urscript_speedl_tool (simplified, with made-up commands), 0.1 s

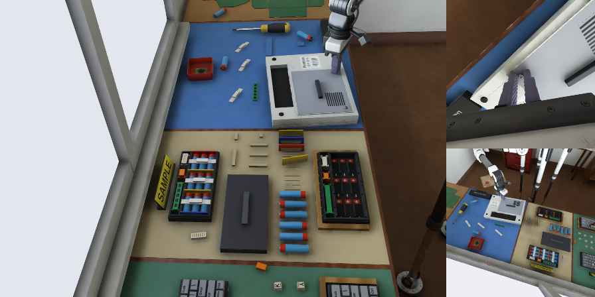R 290 868 1236, -1 100 0, -50 0 -86, 13. Base. Camera 1679, -5 69 72, 100 8 0

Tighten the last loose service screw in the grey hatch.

speedl(in_tool([-0.001, 0.001, 0.000, 0.04, 0.09, -2.28]), a=5)
rq_move(225)
set_base([0.000, 0.000, 0.00])
